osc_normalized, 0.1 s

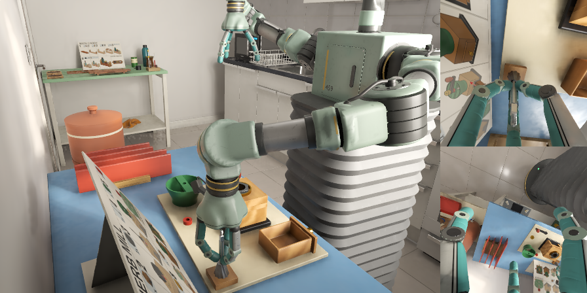R 314 -322 377, 0 0 -100, 0 100 0, 142, tips 0 -82 147, 71 41 147, -71 41 147. L 606 302 72, 0 0 -100, -72 -69 0, 5, tips 0 11 146, 10 -5 146, -8 -5 146. Base. Camera 794 777 513, -33 -86 -38, -93 36 0

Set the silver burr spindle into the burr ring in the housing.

[0.000, 0.000, 0.000, 0.000, 0.000, 0.000, -1.00, 0.000, 0.000, 0.000, 0.000, 0.000, 0.000, 0.000, 0.000, 0.000, 0.000, 0.000, 0.048, 0.000, 0.000, 0.000, 1.00, 0.000, 0.000, 0.000, 0.000, 0.000, 0.000, 0.000, 0.000, 0.000, 0.000, 0.000, 0.000]
